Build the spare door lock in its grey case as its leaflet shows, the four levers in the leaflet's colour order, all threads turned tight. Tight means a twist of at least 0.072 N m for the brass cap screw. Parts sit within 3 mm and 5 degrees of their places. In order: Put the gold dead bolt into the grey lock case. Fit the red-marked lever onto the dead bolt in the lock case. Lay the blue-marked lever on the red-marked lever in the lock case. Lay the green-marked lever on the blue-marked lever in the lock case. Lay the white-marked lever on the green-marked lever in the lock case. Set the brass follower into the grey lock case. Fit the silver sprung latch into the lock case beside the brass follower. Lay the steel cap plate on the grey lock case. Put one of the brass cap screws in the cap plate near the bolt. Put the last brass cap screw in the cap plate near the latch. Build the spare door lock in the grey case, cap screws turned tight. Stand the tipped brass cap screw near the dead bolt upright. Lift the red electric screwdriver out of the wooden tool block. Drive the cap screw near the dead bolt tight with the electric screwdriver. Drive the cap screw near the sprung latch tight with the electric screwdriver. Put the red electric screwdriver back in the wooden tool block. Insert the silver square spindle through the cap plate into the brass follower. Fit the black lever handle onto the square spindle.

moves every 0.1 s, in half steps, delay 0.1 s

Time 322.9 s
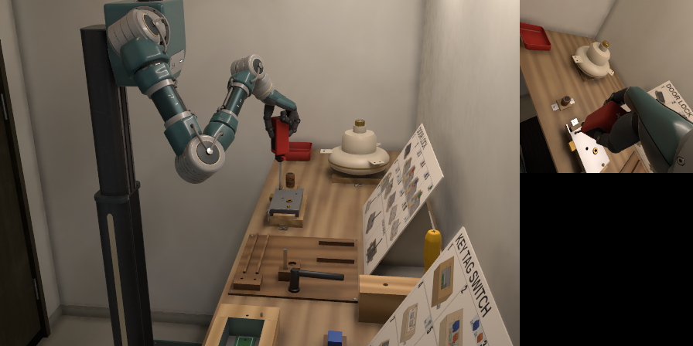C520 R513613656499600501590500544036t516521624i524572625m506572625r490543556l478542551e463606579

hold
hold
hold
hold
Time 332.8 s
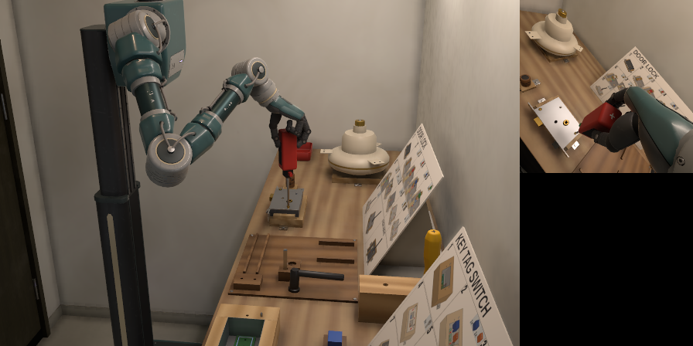C520 R517610621499600503597501523036t521521624i523572625m506572625r490543556l478542551e448599556

R497506502
hold
R497508502
Rm499486496
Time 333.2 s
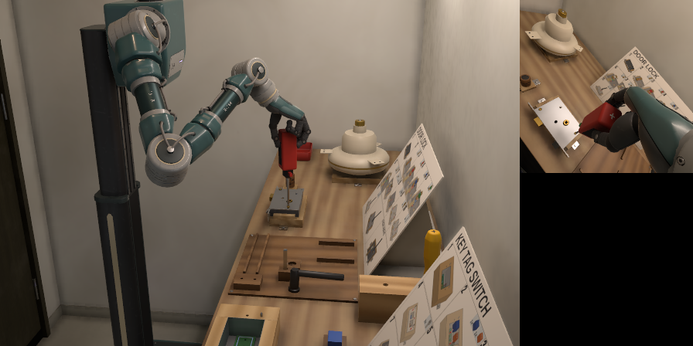C520 R517610621499600503597501523036t521521624i523572625m506572625r490543556l478542551e448599556

hold
hold
hold
hold
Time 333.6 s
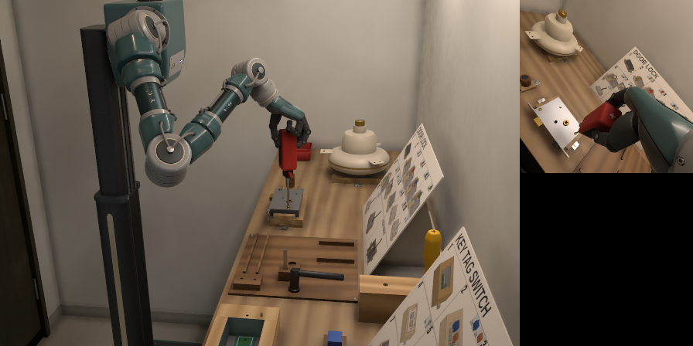C520 R517610621499600503597501523036t521521624i523572625m506572625r490543556l478542551e448599556

hold
hold
hold
hold
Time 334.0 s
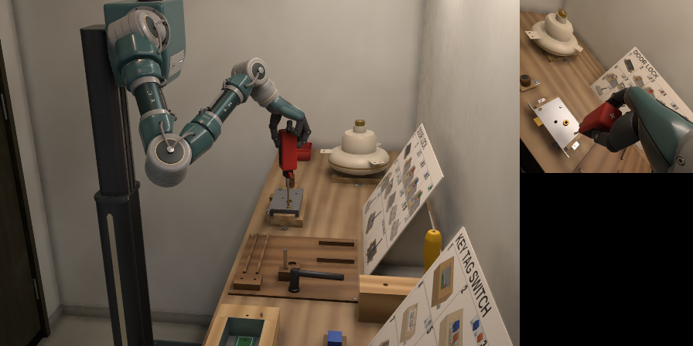C520 R517610621499600503597501523036t521521624i523572625m506572625r490543556l478542551e448599556

R497508502
Rt499531490
hold
hold
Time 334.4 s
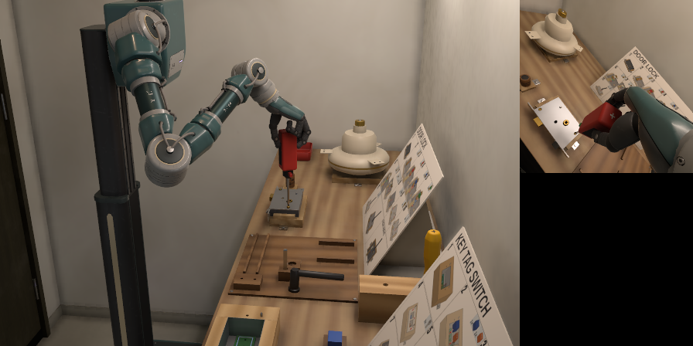C520 R517610621499600503597500523036t521521624i523572625m506572625r490543556l478542551e448599556

hold
hold
R497508502
hold
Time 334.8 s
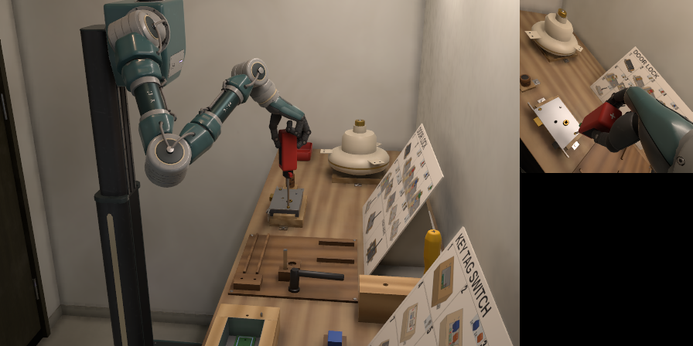C520 R517610621499600503597501523036t521521624i523572625m506572625r490543556l478542551e448599556

hold
hold
hold
hold
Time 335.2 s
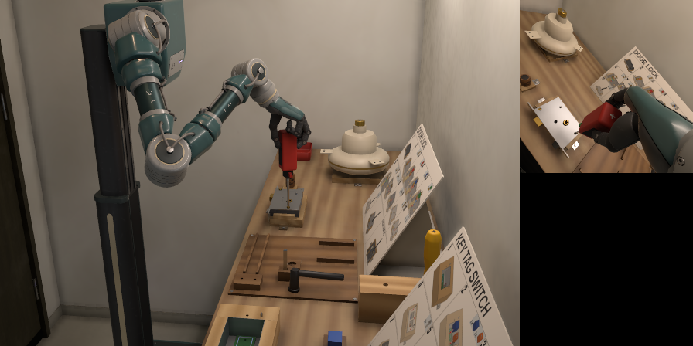C520 R517611621499600503597500523036t521521624i523572625m506572625r490543556l478542551e448599556

hold
hold
hold
hold
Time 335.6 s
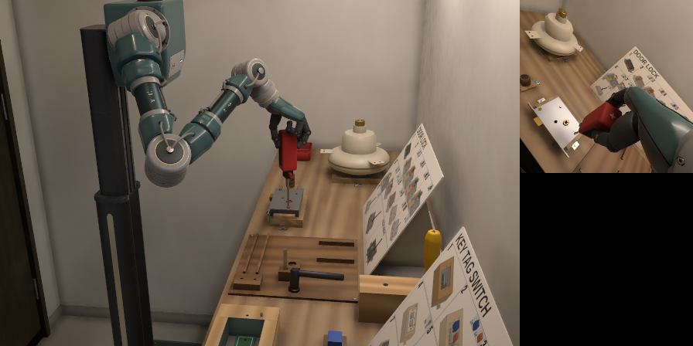C520 R517611621499600503597501523036t521521624i523572625m506572625r490543556l478542551e448599556

R497508502t498531490
hold
hold
hold
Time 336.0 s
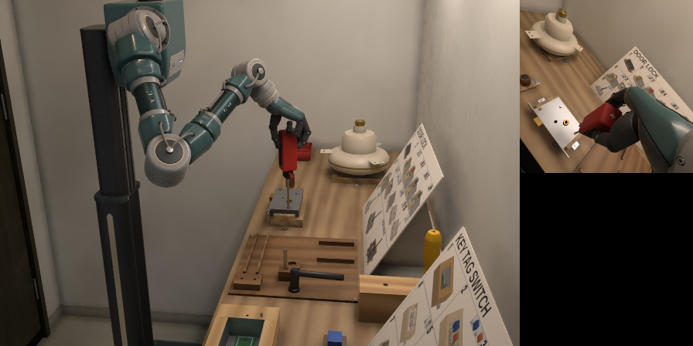C520 R517611621499600503597500523036t520521624i523572625m506573625r490543556l478542551e447599556

hold
hold
hold
hold
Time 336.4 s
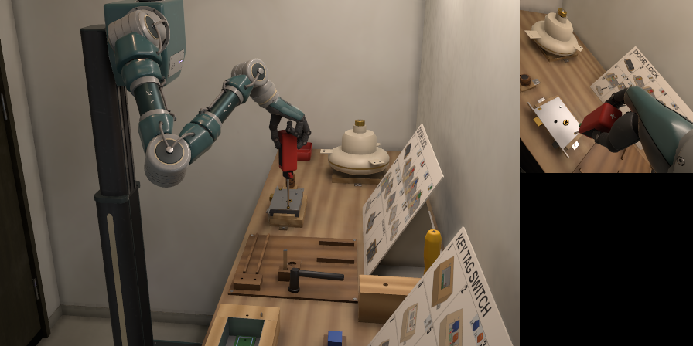C520 R517611621499600503597500523036t520521624i523572625m506573625r490543556l478542551e447599556

hold
hold
hold
hold
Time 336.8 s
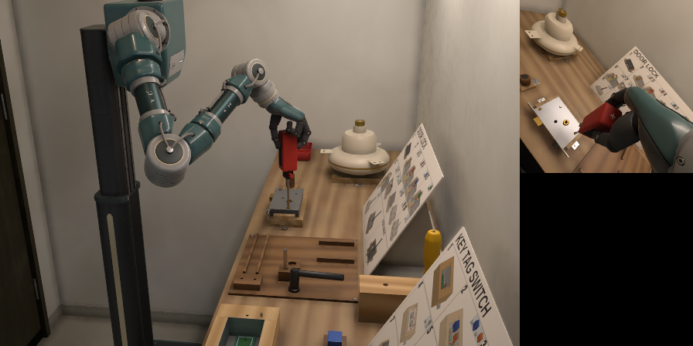C520 R517611621499600503597501523036t520521624i523572625m506573625r490543556l478542551e447599556

hold
hold
hold
Rt502531490
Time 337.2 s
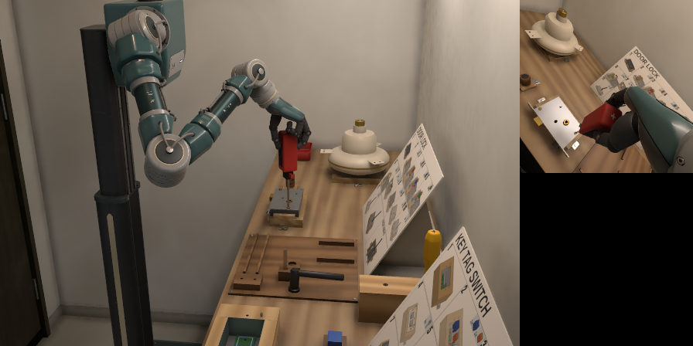C520 R517611621499600503597501523036t518521624i523572625m506574626r490543556l478542551e447599556

hold
hold
Rt505530490m500483494
hold
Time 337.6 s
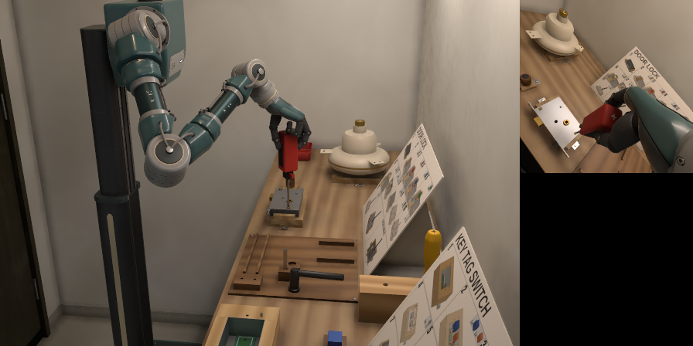C520 R517611621499600503597500524037t515521624i523572625m506575626r490543556l478542551e447599556

Rt509531490m499482494
hold
Rt512531490
hold
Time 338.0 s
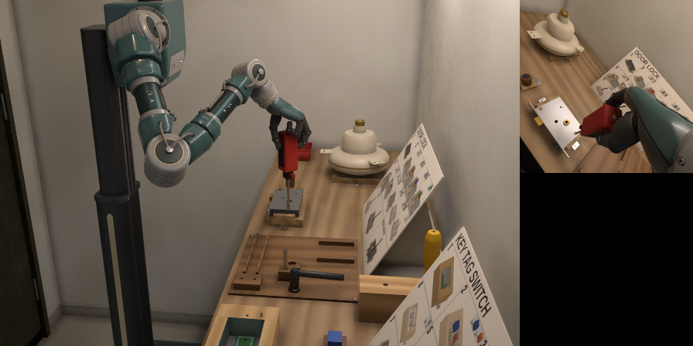C520 R517611621499600503597500525037t513521624i524571625m507575626r490543556l478542551e447599556

Rt514532490m498481494
R498506501
Rt515532489
hold
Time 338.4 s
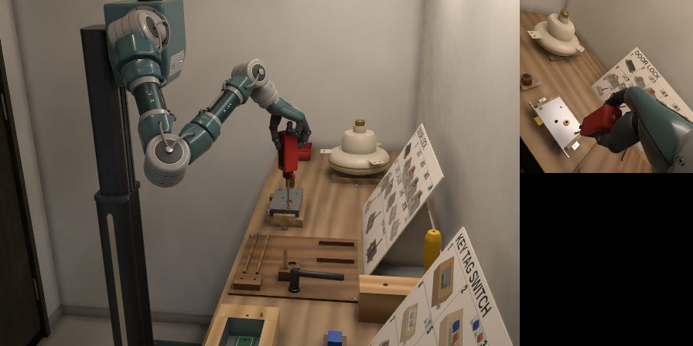C520 R517611621499600503597500525037t514521624i524571625m507575626r490543556l478542551e447598556

Rt516532489i497485496
hold
hold
Rt516532488m498482494
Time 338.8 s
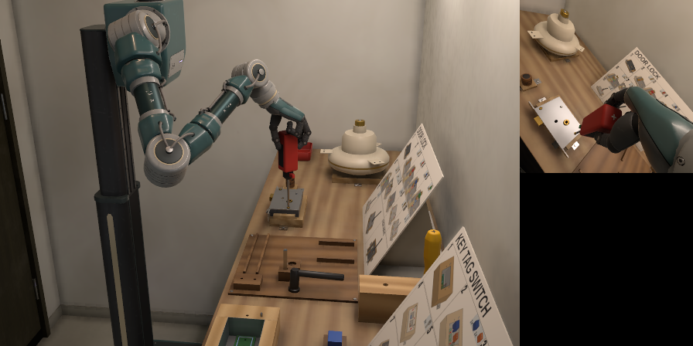C520 R517611621499600503597500525037t516521624i523571625m507575626r490543556l478542551e447598556

hold
hold
hold
R497508502
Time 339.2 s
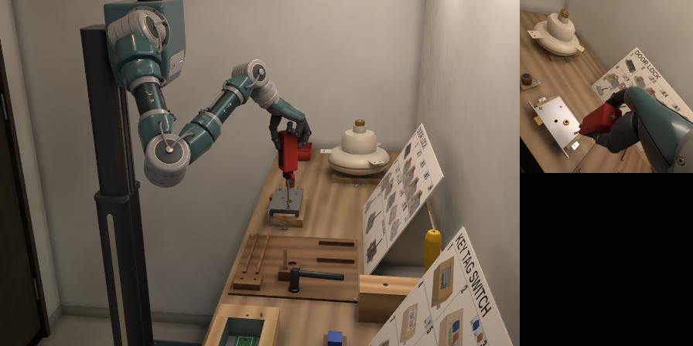C520 R517611621499600503597501525037t518521624i523571625m507574625r490543556l478542551e447598556

hold
R497508502
hold
hold
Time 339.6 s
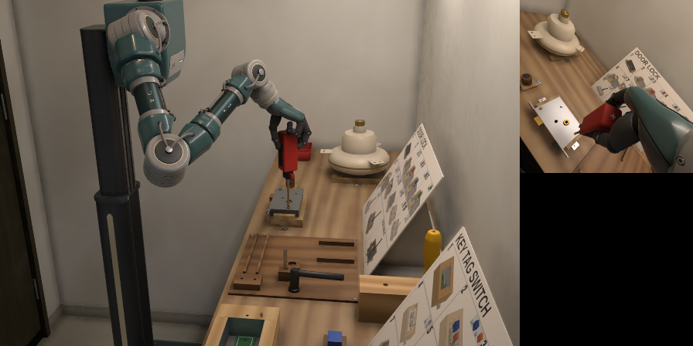C520 R517611621499600503597500525037t519521624i523571625m506574625r490543556l478542551e447598556

R497504502498498501500
R497500502498492501500
R497498502500488500500
R497496502500488500500
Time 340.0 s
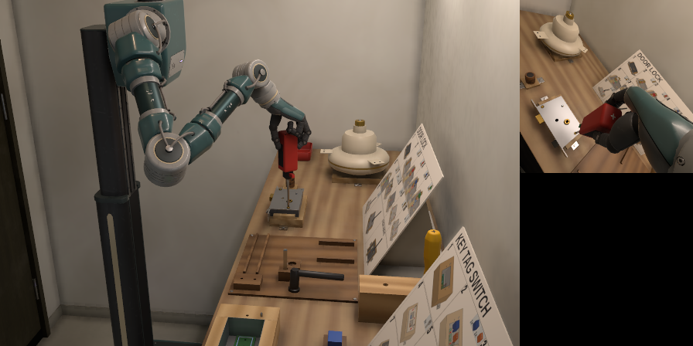C520 R517611621498600502595501531037t519521624i523571625m506574625r490543556l478542551e447598555

R497494502500488500500
R498492504500490500500t510531489i498483495m499485495e502486487
R499488505t504531490m499488496
R499484505
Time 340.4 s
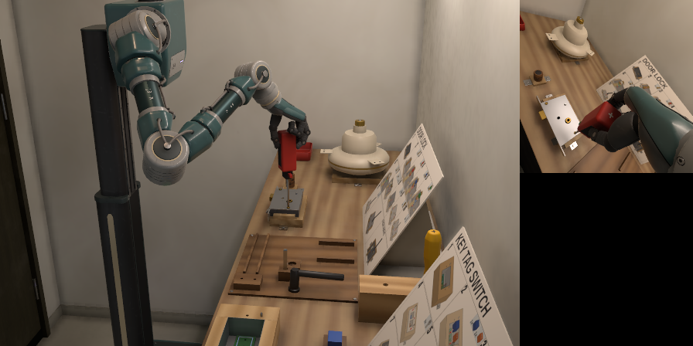C520 R517611621498600502592501540035t529521624i522572625m505570625r490543556l478542551e447596552

R499478505t499530490
R498470504500500500500
R498460504t491530490i501484496m501487495
R497472502
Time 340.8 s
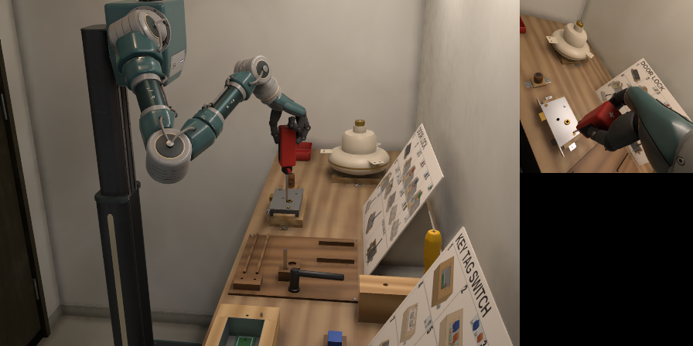C520 R517607622499600502592500540033t530522623i521572625m504569625r490543556l478542551e448595552

R498484501
hold
Rt499530490i499485496
hold
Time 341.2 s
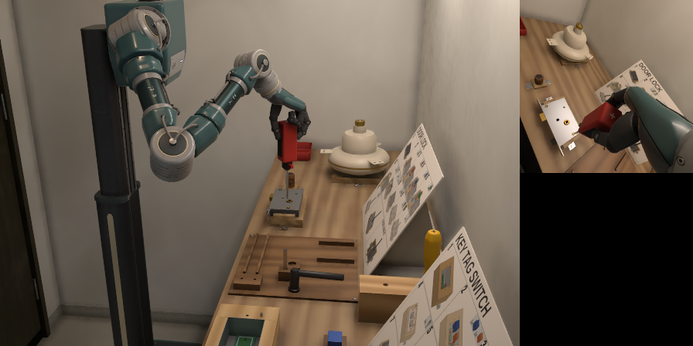C520 R517604621498600502592501540036t521521624i523572625m506572625r490543556l478542551e451594552

Rt501531490m500484494
R499492503
R499480503t502531490
R501468495500502500500
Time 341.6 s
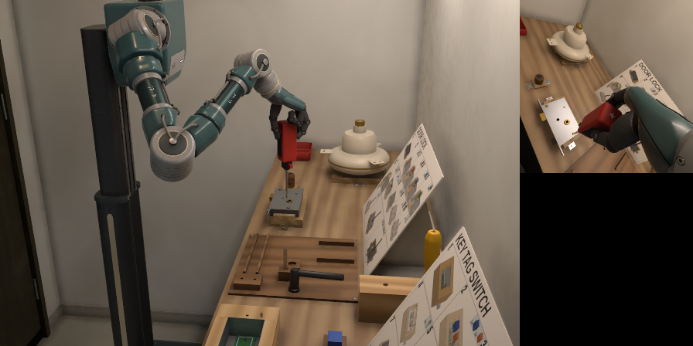C520 R517604621498600502592501540036t523521624i523572625m506572625r490543556l478542551e451594552

R506460483500504500500
R516458459500508500500
R527460434499512498500
R535466413499514498500t500530491i499484496m499486495
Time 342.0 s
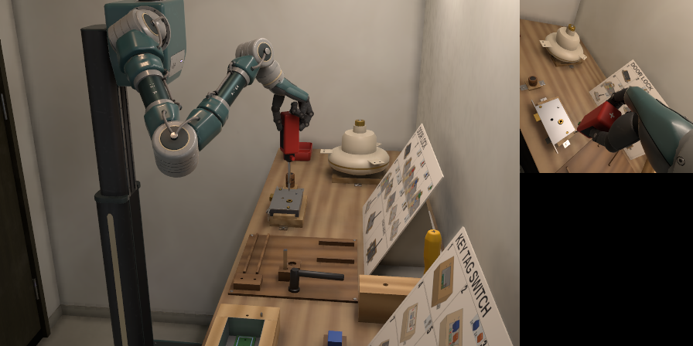C520 R519596616498600502593501536035t525521624i523572625m506571625r490543556l478542551e453590550

R538474402499514498500
R541482398500514500500
R541486398500516500500
R543488397499516498500
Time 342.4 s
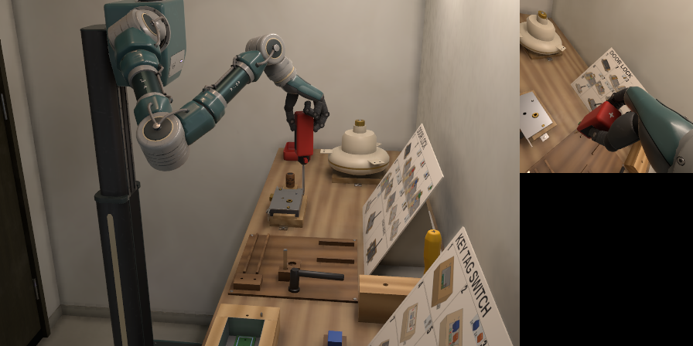C520 R528592595499600503596500526035t527521624i523572625m505570625r490543556l478542551e449583543

R542488395499516498500
R540490396499514498500t499530490i499484496
R540492396499516498500
R542492395499516498500
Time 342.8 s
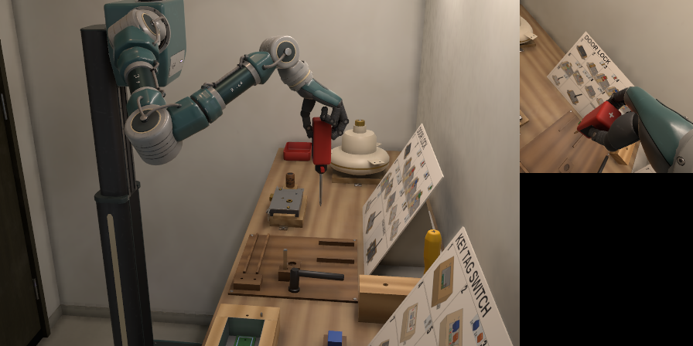C520 R536590573500600503599500516035t528522624i522572625m505570625r490543556l478542551e445578538

R542494395499516498500
R542496395499516498500
R541498398499516498500
R541498398499516498500
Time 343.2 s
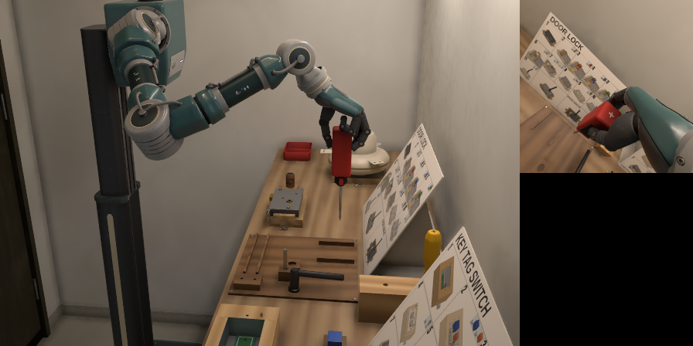C520 R545590551501600503600499505034t529522624i522572625m505570625r490543556l478542551e446575537

R541500398499516498500
R541502398499516498500
R541506398499516498500
R538514402499514498500
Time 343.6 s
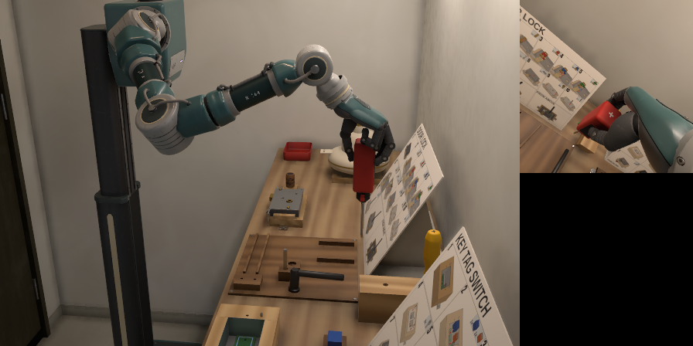C520 R554591530501600503600499494034t529522624i522572625m505570625r490543556l478542551e451572538

R535524408497512499500
R528532429498508501500
R519536452
R509528476499502498500
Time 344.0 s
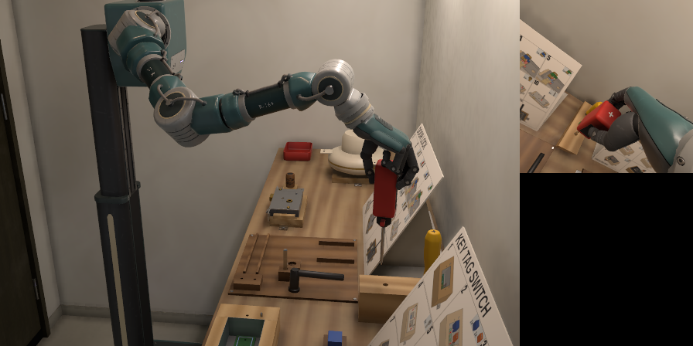C520 R561597512501600504599499486034t529522624i522572625m505570625r490543556l478542551e460569540

hold
R498498504
hold
hold
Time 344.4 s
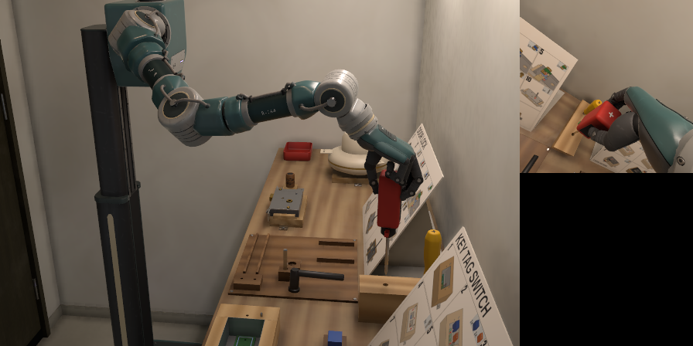C520 R562600510502600503599498486034t529522624i522572625m505570625r490543556l478542551e462569541

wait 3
R499494505
hold
R498494504
hold
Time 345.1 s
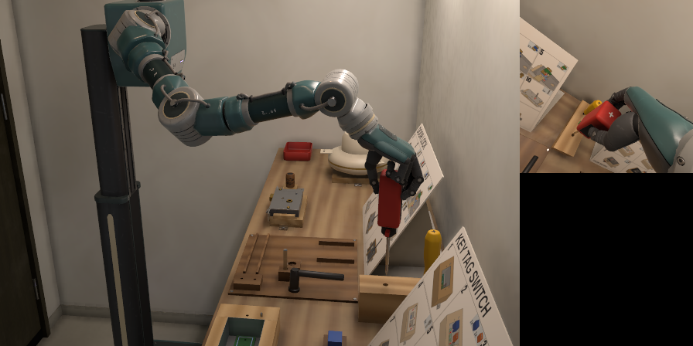C520 R562600510502600503599498486034t529522624i522572625m505570625r490543556l478542551e462569541

hold
R496510498
R496522493
R495526496
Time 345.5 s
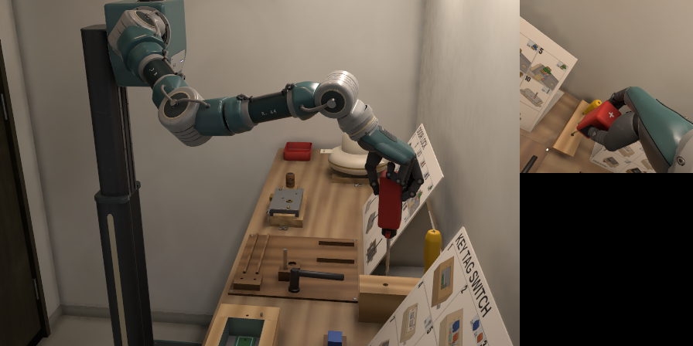C520 R562601509502600503599498486034t529522624i522572625m505569625r490543556l478542551e462570541

R497518502
R496514505
R498516504
R497522502500494500500
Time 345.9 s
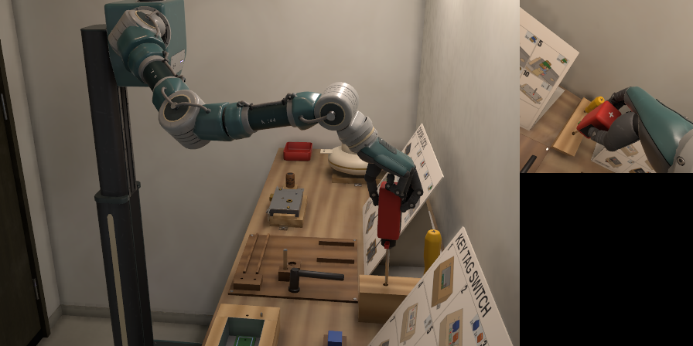C520 R562606509502600503599498486034t529522624i522572625m505569625r490543556l478542551e462571542

R498530504500490500500t496530491i499483496m501489496
R498534504499486498500
R498538504499486498500
R497536502500486500500
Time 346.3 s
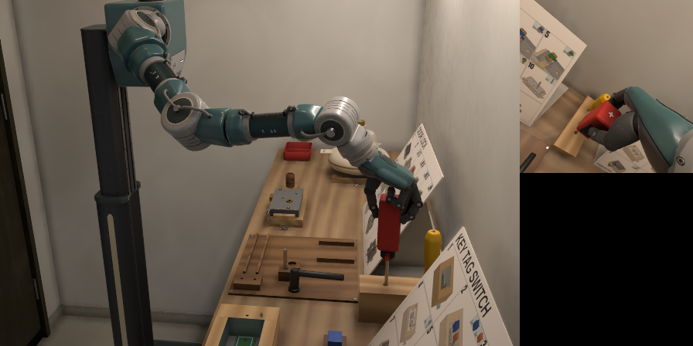C520 R562613509502600503600498493034t529522624i522572625m506570625r490543556l478542551e463573543

R498530504500486500500
R499520505500486500500
R499514505500488500500
R498506504500492500500
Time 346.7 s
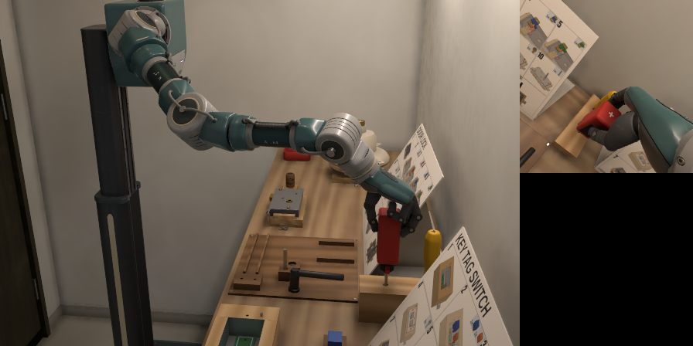C520 R563619508502600504600498503034t529522624i522572625m506570625r490543556l478542551e466573545

R496502505
R496498505
hold
hold
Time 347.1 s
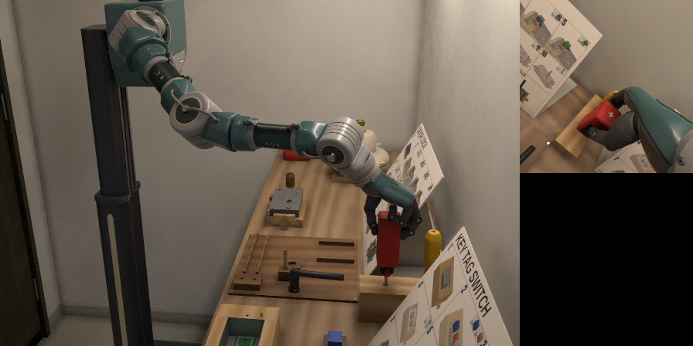C520 R563621509502600504600498505034t529522624i522572625m506570625r490543556l478542551e467573546

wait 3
R495494503
hold
hold
R496496505
hold
hold
R496496505t498515497i500491498m500494498
Rt500501500i500499500m500499500
Rt500499500i500501500m500501500
